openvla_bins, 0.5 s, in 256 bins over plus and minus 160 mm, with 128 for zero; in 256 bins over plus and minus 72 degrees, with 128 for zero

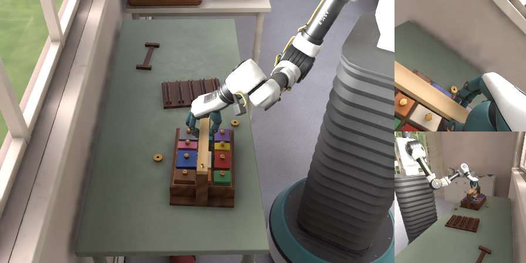R 18 2 1238, -3 71 70, -100 -6 2, 25, tips 15 25 124, 23 65 126, 6 65 126, -10 43 56, -22 42 50. Base. Camera 1030, 0 -71 -70

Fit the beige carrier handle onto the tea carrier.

128 128 128 128 128 128 116 128 121 128 128 136 128 128 137 127 128 127 132 127 127 132 128 128 128
